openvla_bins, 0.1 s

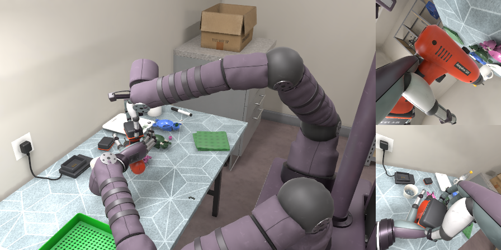R -179 11 1068, -2 87 50, -39 -46 80, 40, tips 17 4 140, 16 80 141, 6 38 65, -9 37 57, -23 36 52. L -204 40 1170, -23 -63 75, -95 -1 -30, 102, tips 15 17 139, 21 -100 141, 4 -100 140, -12 -101 136, -28 -103 121. Camera 1505, 2 -87 -50

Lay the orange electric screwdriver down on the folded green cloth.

128 128 128 128 128 128 55 128 128 128 128 128 128 128 128 128 128 128 128 128 128 128 128 128 128 128 128 128 228 128 128 128 128 128 128 128 128 128 128 128 128 128 128 128
